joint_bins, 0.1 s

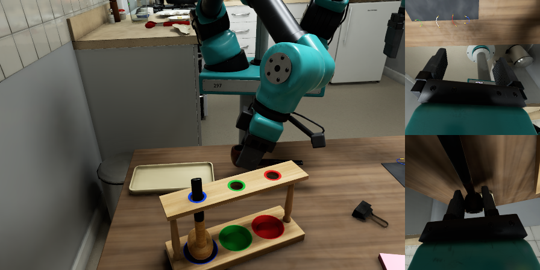R joints -23 67 71 -43 65 138, 749 -23 854, 4 -35 -94, 100 1 4, 36. L joints -7 30 94 -23 60 19, 641 281 1040, 0 0 -100, 0 -100 0, 94. Camera 1247 -13 1181, -86 -17 -49, -17 98 -4

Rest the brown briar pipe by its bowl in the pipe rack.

130 124 128 136 122 131 1 128 128 128 128 128 128 255
